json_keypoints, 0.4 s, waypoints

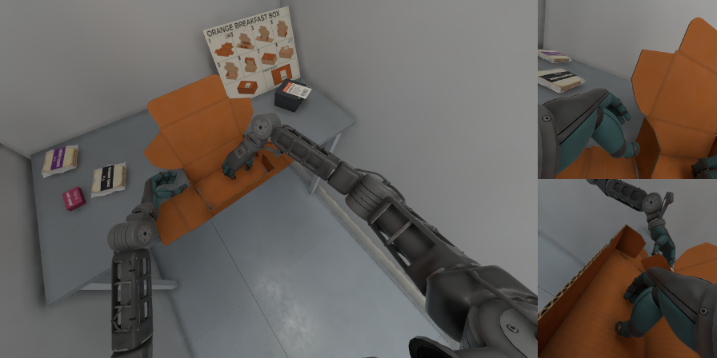R 613 -89 819, 15 3 -99, -14 99 1, 45, tips 15 17 124, 21 77 126, 4 77 125, -12 77 122. L 639 123 860, 37 -77 -53, -91 -41 -5, 45, tips 15 -17 124, 21 -76 125, 4 -77 125, -13 -77 122. Base. Camera 221 -28 1435, 45 -20 -87, -41 -91 0
{"right": {"points": [594.5, -92.7, 937.4, 617.4, -120.8, 818.5, 608.4, -56.5, 819.3], "thumb": [15.0, 17.0, 124.0], "index": [21.3, 76.8, 126.0], "middle": [4.3, 77.2, 124.8], "ring": [-12.3, 77.4, 121.8]}, "left": {"points": [594.1, 215.2, 923.5, 609.0, 110.2, 858.7, 668.2, 136.6, 862.1], "thumb": [15.5, -16.9, 124.3], "index": [21.2, -76.4, 125.4], "middle": [4.3, -77.2, 125.2], "ring": [-12.8, -77.0, 121.6]}, "base": [0.0, 0.0, 0.000]}

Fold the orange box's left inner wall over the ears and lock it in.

{"right": {"points": [592.6, -89.9, 923.4, 615.1, -123.1, 805.3, 606.1, -55.5, 804.3], "thumb": [14.8, 16.7, 124.3], "index": [21.3, 82.1, 126.1], "ring": [-12.4, 77.3, 121.7]}, "left": {"points": [579.6, 225.6, 937.8, 571.8, 125.5, 858.6, 654.8, 155.1, 862.2], "thumb": [15.5, -2.9, 124.3], "index": [21.2, -90.4, 125.4], "middle": [4.3, -91.3, 125.2], "ring": [-12.8, -91.0, 121.7]}, "base": [0.1, -0.1, 0.000]}
